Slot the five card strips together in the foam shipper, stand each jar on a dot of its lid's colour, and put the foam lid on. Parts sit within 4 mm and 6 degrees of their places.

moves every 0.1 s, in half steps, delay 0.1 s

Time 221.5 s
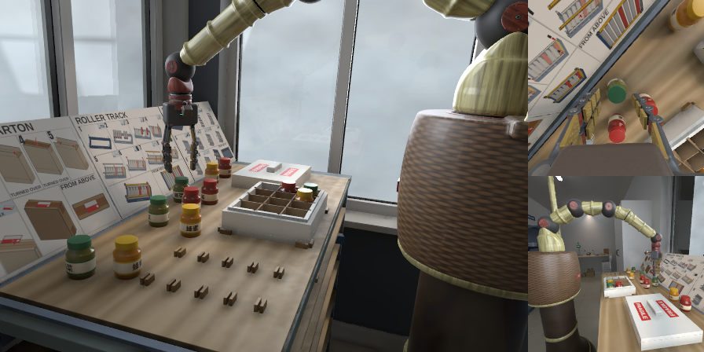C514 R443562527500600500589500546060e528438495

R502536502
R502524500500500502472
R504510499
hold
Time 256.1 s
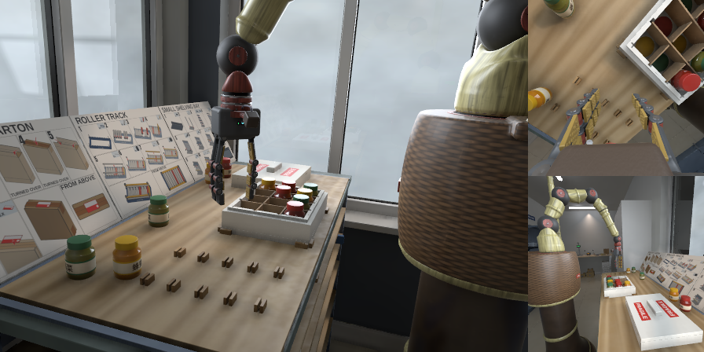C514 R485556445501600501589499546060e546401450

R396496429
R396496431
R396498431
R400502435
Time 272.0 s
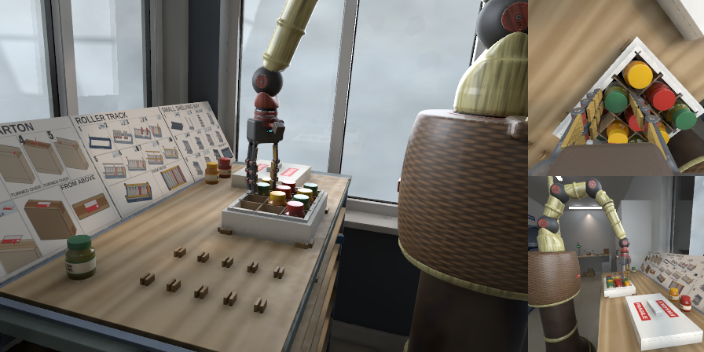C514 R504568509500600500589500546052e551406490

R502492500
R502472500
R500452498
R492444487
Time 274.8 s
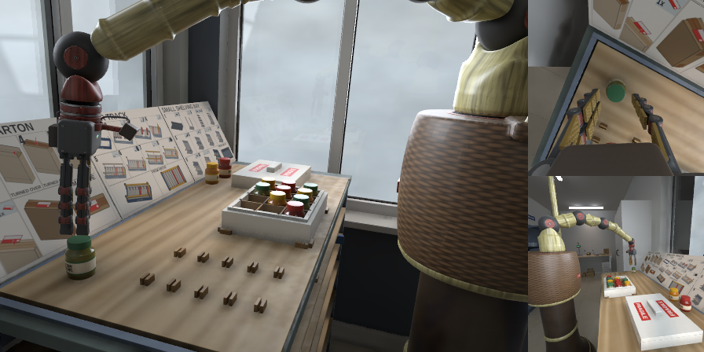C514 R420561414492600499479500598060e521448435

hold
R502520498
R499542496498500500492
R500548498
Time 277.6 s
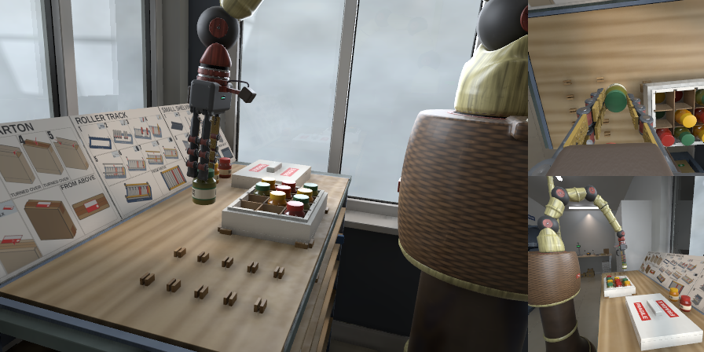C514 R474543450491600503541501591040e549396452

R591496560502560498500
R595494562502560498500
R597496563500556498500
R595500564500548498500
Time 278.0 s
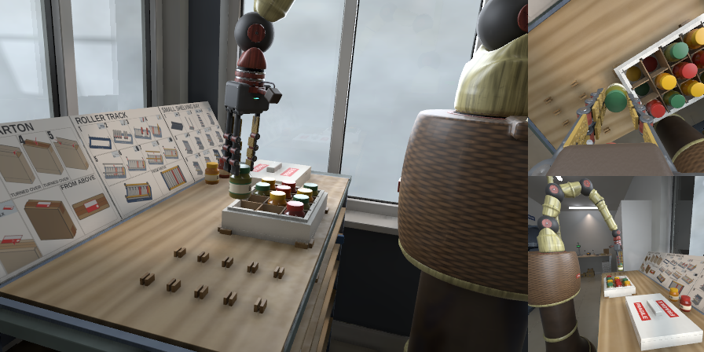C514 R493543463494600506576501565040e557389458

R584510557502534500500
R569524545502522500500
R542534527
R517536510
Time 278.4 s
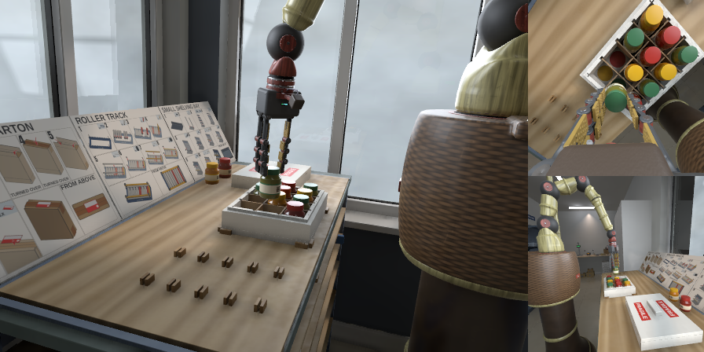C514 R508546473495600507588501547040e564387463

R504522501
R502506500
hold
hold
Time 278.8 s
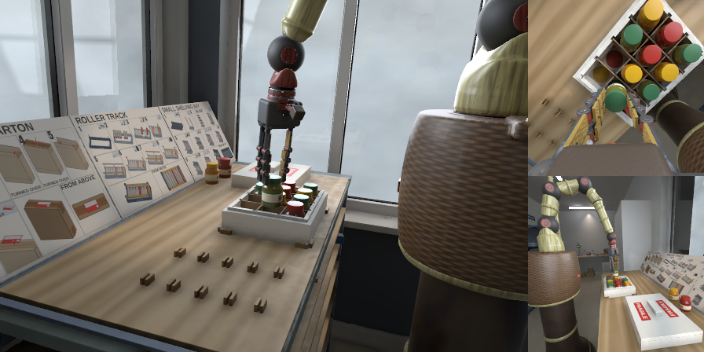C514 R510552474496600508589500546040e561390464

hold
hold
R500508500
R498522500
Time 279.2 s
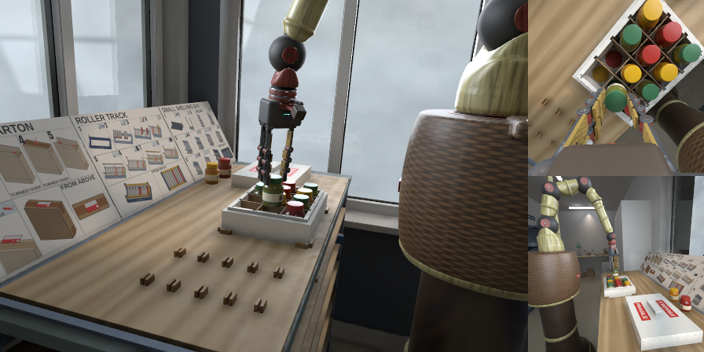C514 R510552474496600508589500546040e561390464

R500534500
R502538500500500500500
R504542501
R502540502
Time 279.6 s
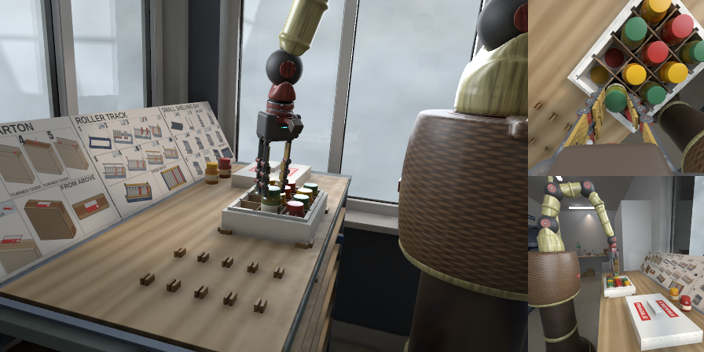C514 R509561474496600508589500546040e557396465

R506530501
R504518499
hold
hold
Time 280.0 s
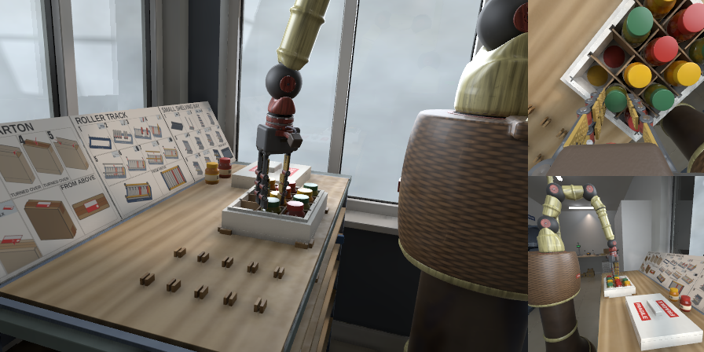C514 R510567474496600508589500546040e553401465

R502498502
hold
R502498502500500500512
hold
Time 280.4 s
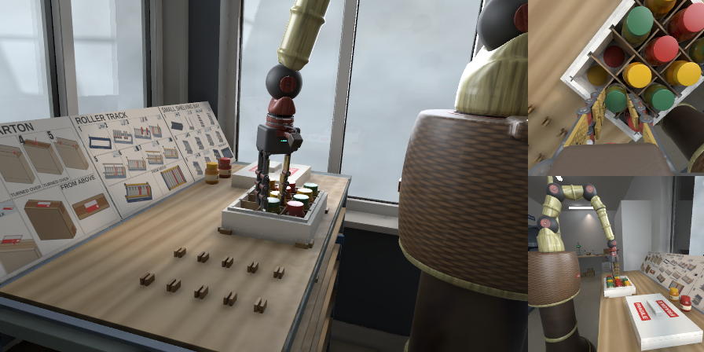C514 R510567474496600507589500546040e553402465

hold
hold
R502498500
hold
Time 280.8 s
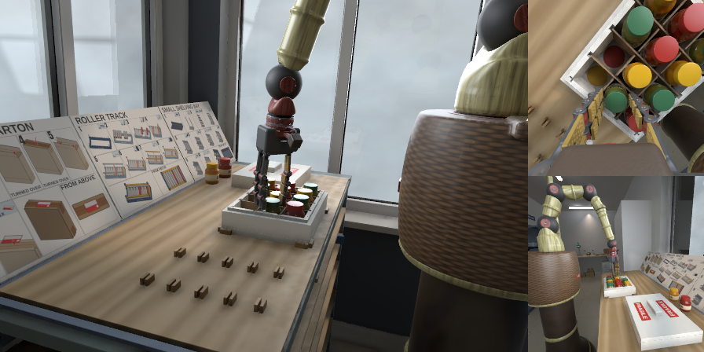C514 R510567474496600507589500546051e553402465

R502484500
R502460502
R500444512
R496444531
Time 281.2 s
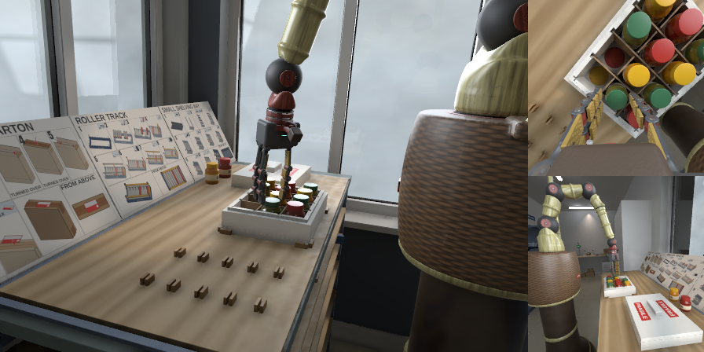C514 R509564474496600508589500546052e555399465

R484458561500500498508
R473476595500498498500
R463488616500494500500
R463494626500490500500
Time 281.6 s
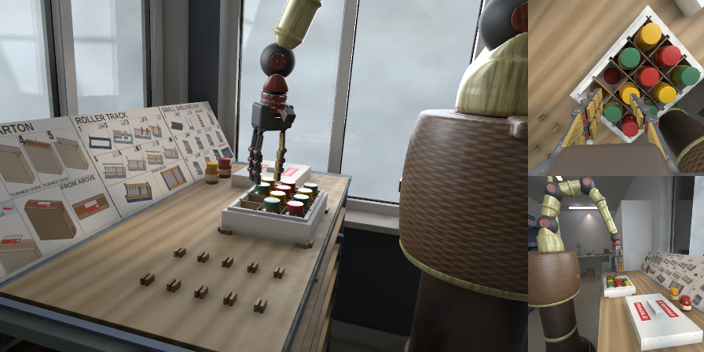C514 R506555486496600507588500547052e557394472

R463496628502488502500
R465496628502488502500
R465496626504486501500
R463496628504484501500
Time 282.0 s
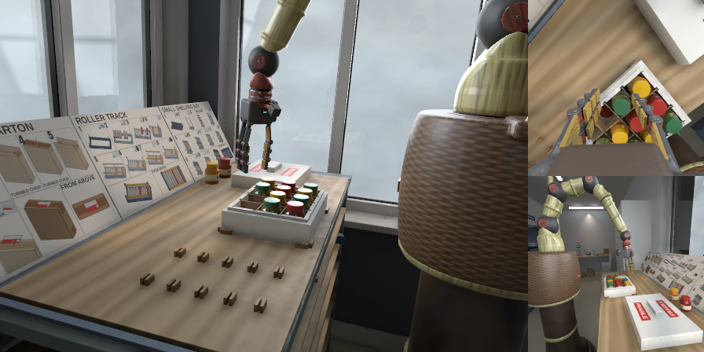C514 R497555513495600506584501554060e555398487

R461498628502486502500
R461498628502486502500
R461498628502486502500
R463498626504486501500
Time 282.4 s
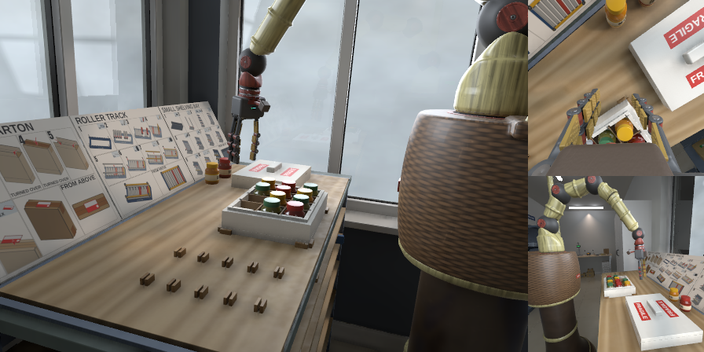C514 R488555544494600507577500564060e552406502

R463496626505486503500
R463496626503488504500
R463496626502490502500
R463498626502490502500
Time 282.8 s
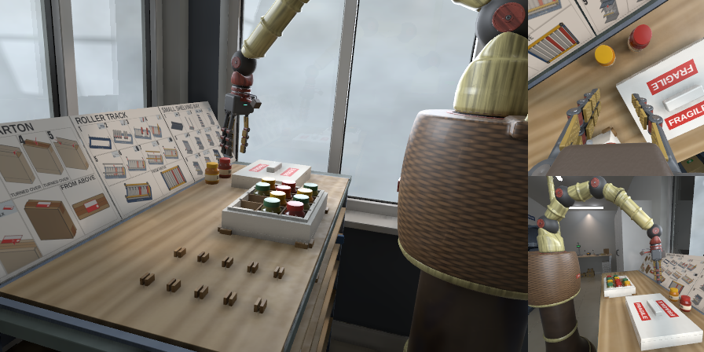C514 R479555571493600506571501571060e550418515

R464502620
R466510608502498502500
R475518584
R485524553
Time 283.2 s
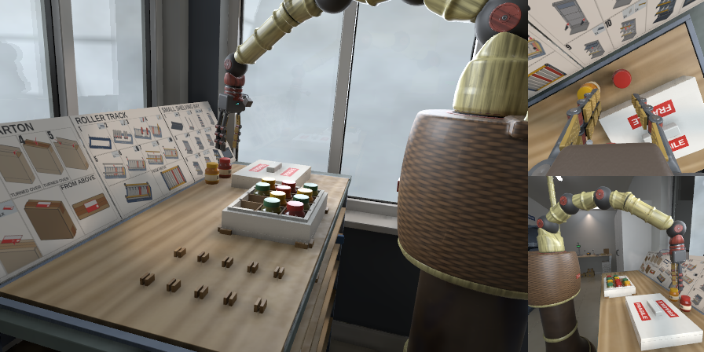C514 R472557596493600506568501573060e548437528

R493520523
R499508504
hold
hold
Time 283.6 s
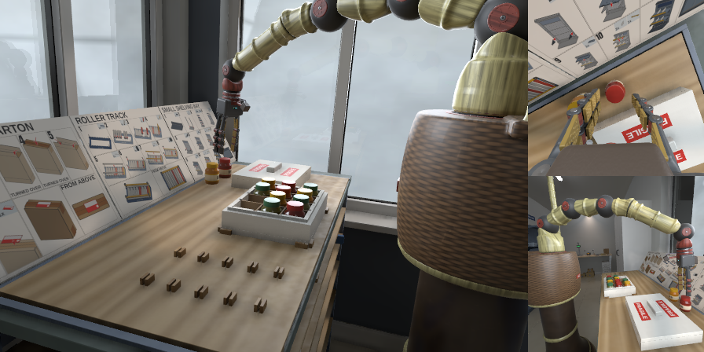C514 R470561602492599507568500573060e547449532

hold
hold
Re497532496
R501496492
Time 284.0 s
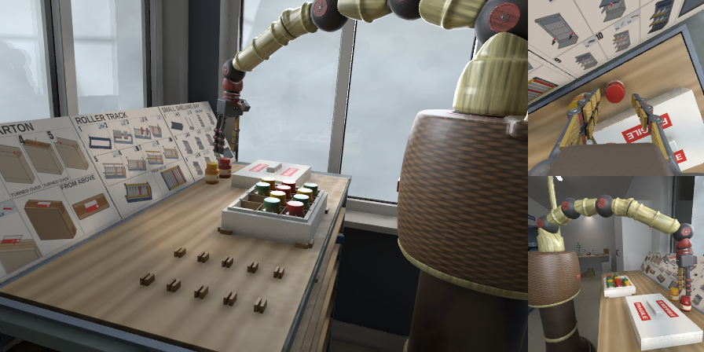C514 R470561602492599507568500573060e547449532

R501494490
hold
R501494496
hold
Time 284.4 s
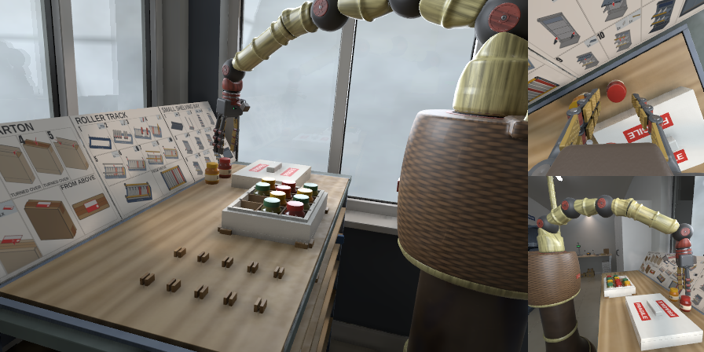C514 R470561601492599507568500573060e547449531

hold
R502518498
R500538500502500500492
R500546500
R498532500502500502472
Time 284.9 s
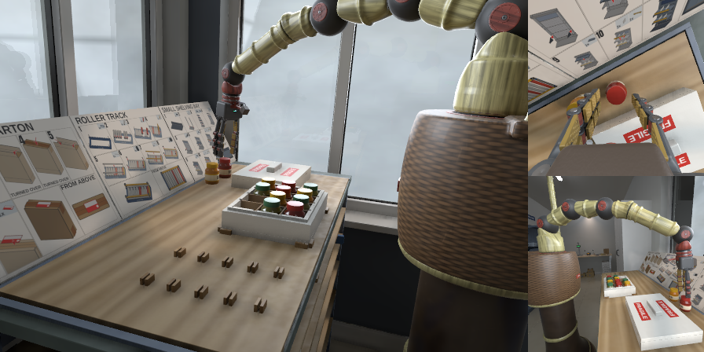C514 R470565601492599507568500573060e547453532

R500514498
R503502495
hold
R503496495
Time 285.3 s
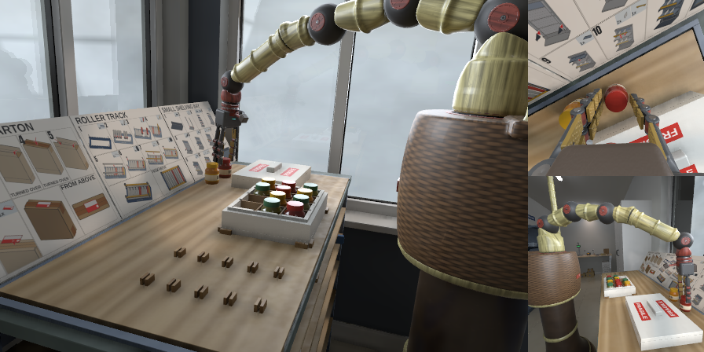C514 R469570602492599508568500573049e546457532

hold
hold
hold
hold
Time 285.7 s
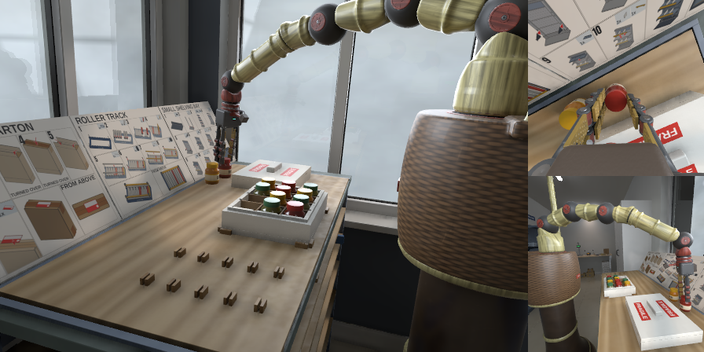C514 R469570602492599508568500573040e546458532

R501472496
R501444496
R500408498
R505394493
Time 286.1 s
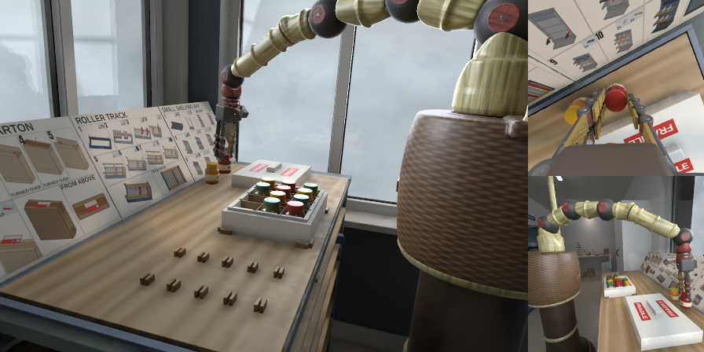C514 R469564602491599508568500573040e547453531

R507398481
R511416464
R518444437
R525468414
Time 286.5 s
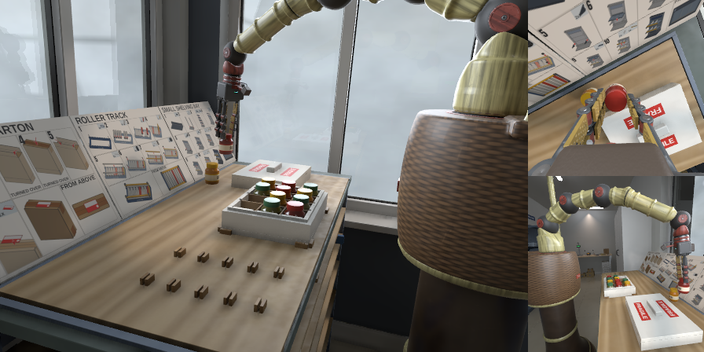C514 R470545597491599508568500573040e549435528

R531484399
R532490395
R532494395498502498500
R532496395498504498500
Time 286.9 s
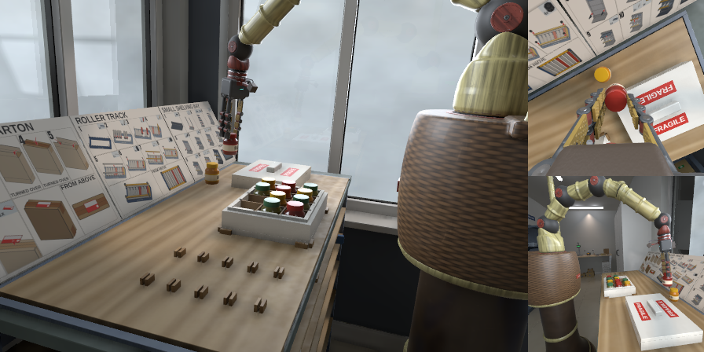C514 R476543576491599509568500573040e552417518

R532496397498508498500
R532496395498512498500
R532494397498514498500
R532494397498514500500
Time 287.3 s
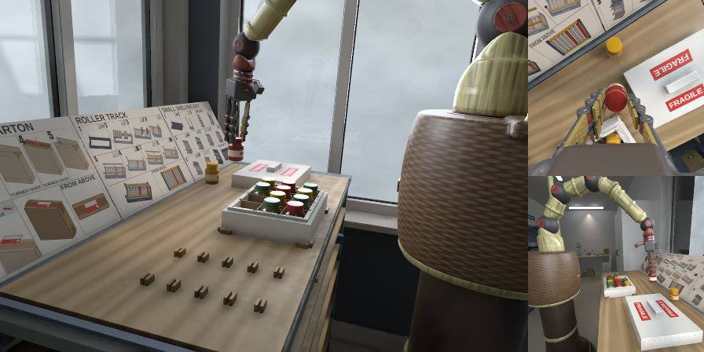C514 R483543554492599509573500568040e555405507

R530496397498516500500
R532496397498516498500
R532496397500516498500
R532496397500516500500
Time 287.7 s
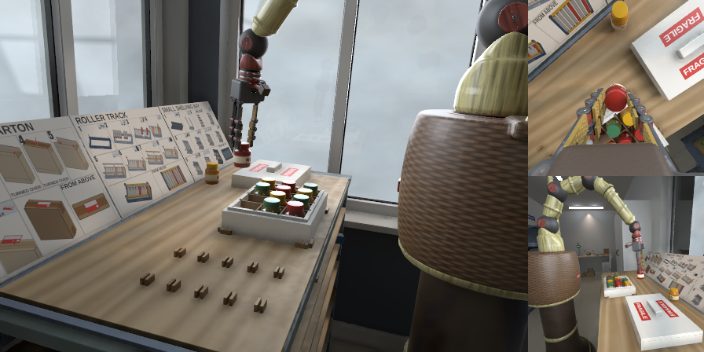C514 R488543535493599509580500561040e557397495

R533496399498516500500
R533496399498514498500
R533496399498512498500
R533502401498510500500
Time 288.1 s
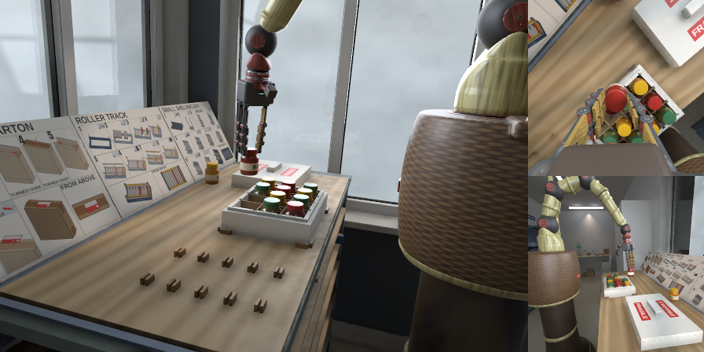C514 R495543510494599511587500550040e560392483

R527512416498508500500
R523526434
R513534464
R508536487
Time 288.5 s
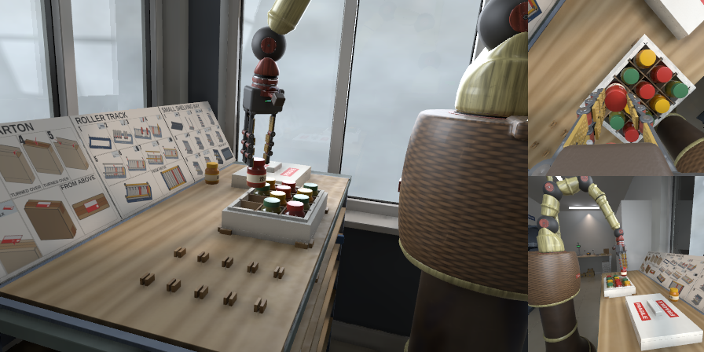C514 R500547493495599511589500546040e560391474

R502518500
R504504501
hold
hold
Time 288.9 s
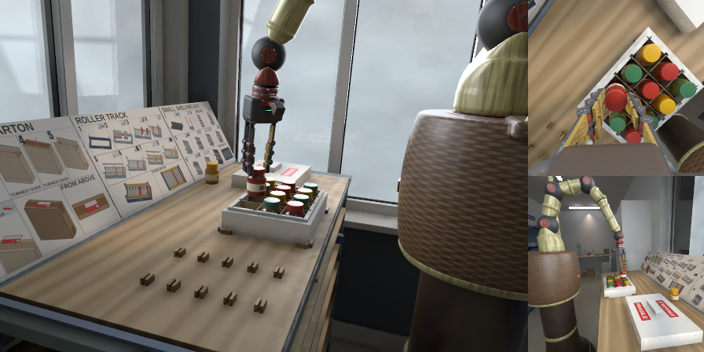C514 R500552493495599510589500546040e558394474

hold
hold
R503496504
R503496506
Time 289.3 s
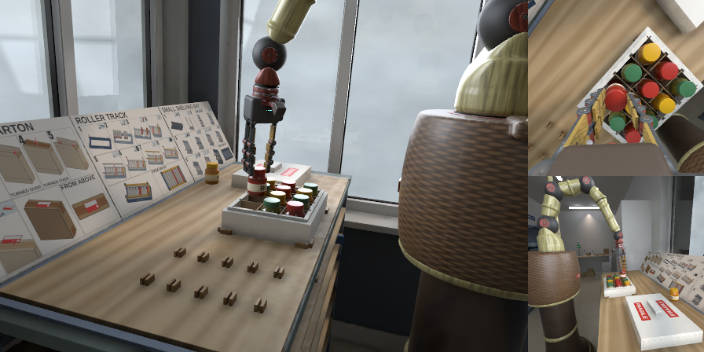C514 R500552492495599510589500546040e558394473

hold
hold
hold
R502508500
R502524500
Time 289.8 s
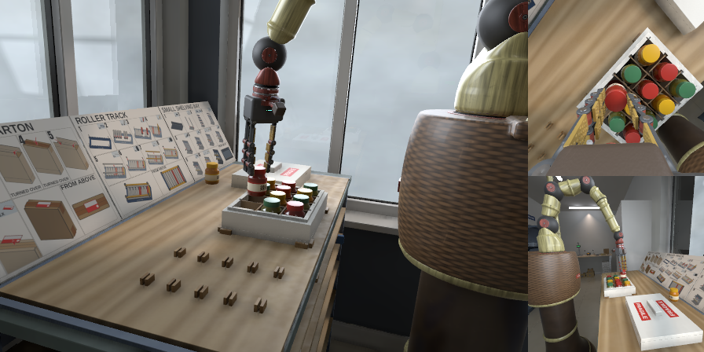C514 R500552493495599510589500546040e558394474

R502536502
R502538502
R504540499
R504540499
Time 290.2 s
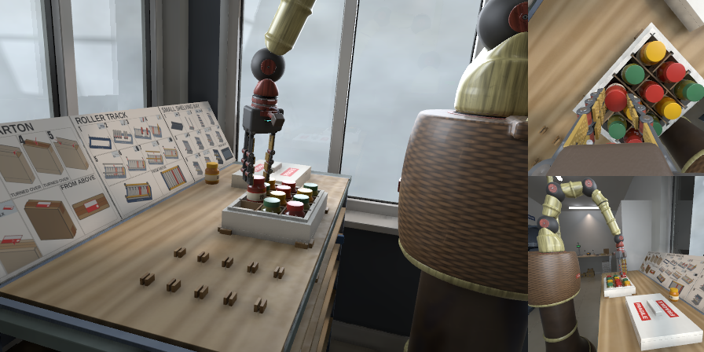C514 R500559493495599510589500546040e554399475

R504532499
R502520502
R502506502
hold
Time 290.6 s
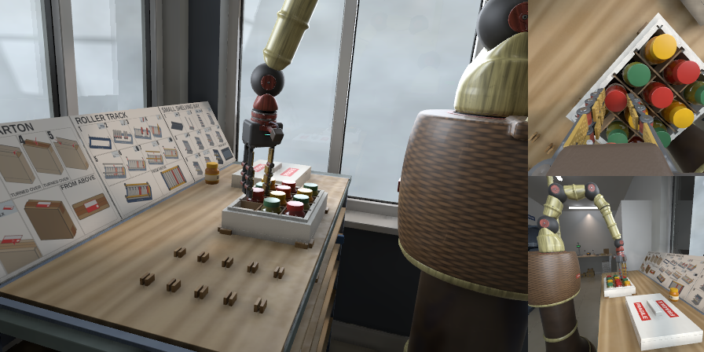C514 R500567493495599510589500546040e551405475

hold
hold
R502496502
R500496502
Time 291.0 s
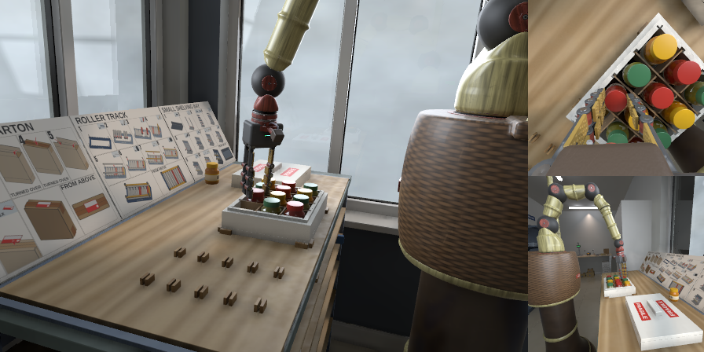C514 R500567493495599510589500546040e551405475

hold
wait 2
R502498500500500500512
hold
hold
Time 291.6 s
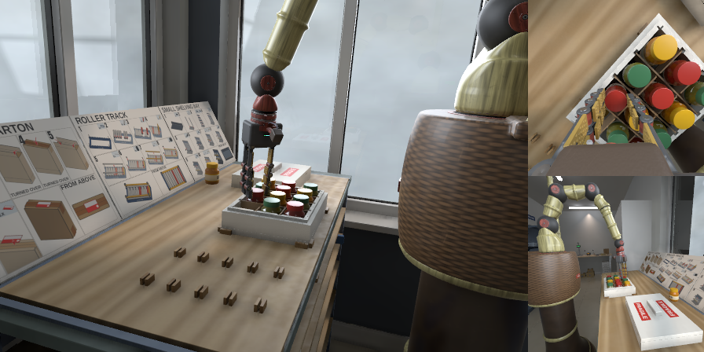C514 R500567493495599510589500546040e551405476

hold
hold
hold
hold
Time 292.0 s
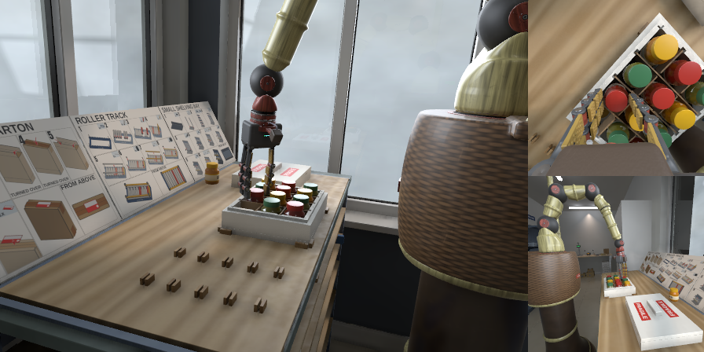C514 R500567493495599510589500546052e550405475

hold
R502484502
R502462502
R499448508
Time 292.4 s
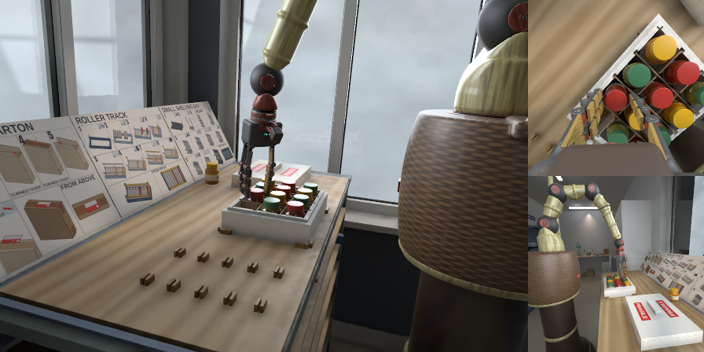C514 R500565493495599510589500546052e551405475

R493446523
R482458549500498500508
R466472579500494500500
R457488601500488498500
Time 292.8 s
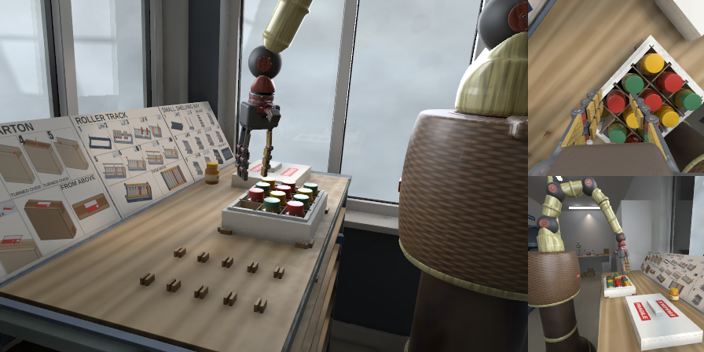C514 R497556500494599510588500547052e555398477

R451494612500482500500
R451496614500478500500
R453494613500476500500
R453494611500474500500
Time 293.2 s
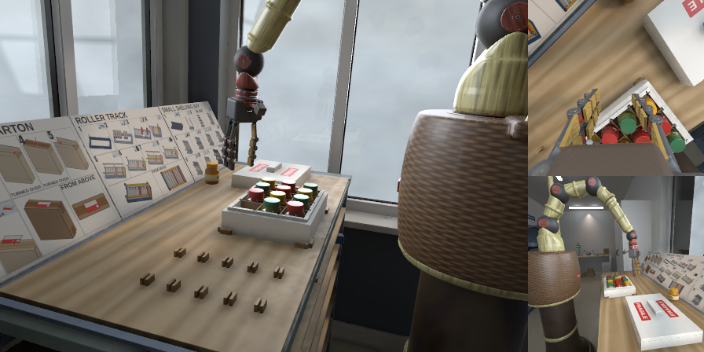C514 R487555521494599508582500557060e551403490

R453496611500474500500
R453496613500474500500
R451496614500476502500
R451498614500480502500
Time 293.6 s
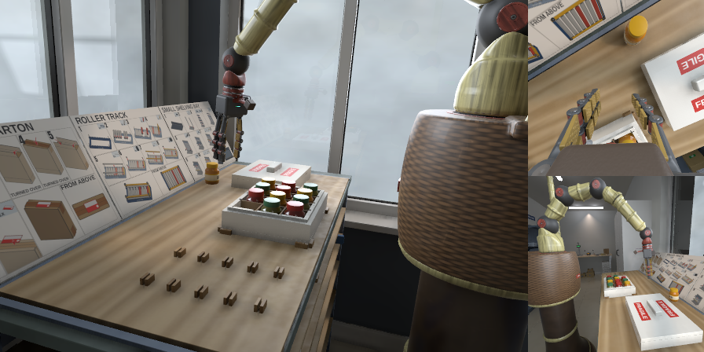C514 R475555548494600506568500573060e547413503

R453498611502484502500
R456502605502488502500
R458510594
R470520573
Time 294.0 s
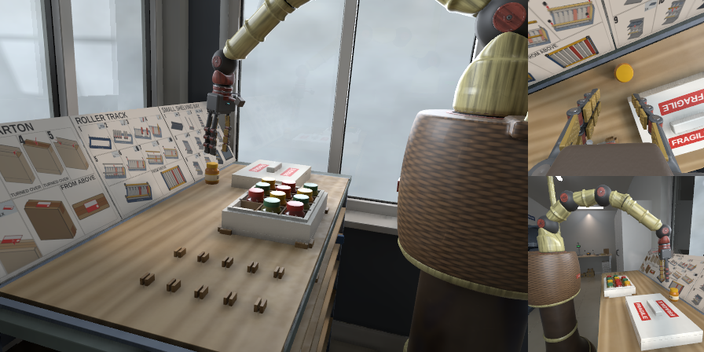C514 R465556571494600504559500580060e544428515

R482524543
R495518519
R501506504
hold
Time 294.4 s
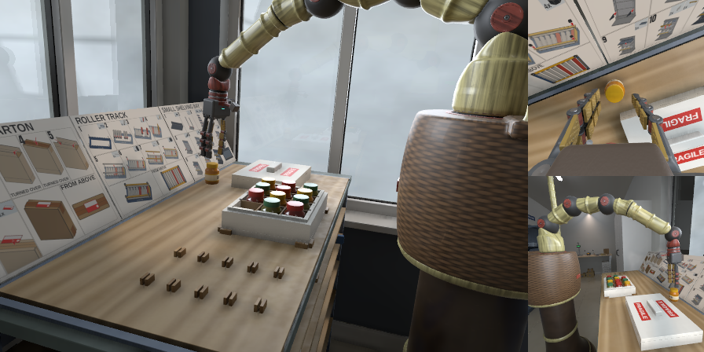C514 R461561580493600505559500580060e542442521

hold
hold
hold
hold
